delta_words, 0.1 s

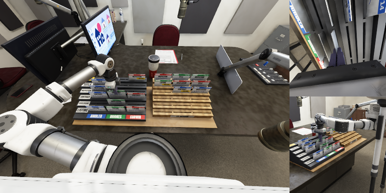R -192 491 417, 0 100 0, 2 0 100, 1. Base. Head 2 52. Camera 634, 0 79 61, 100 0 0

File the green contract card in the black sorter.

R down 14 close 1 B500500500
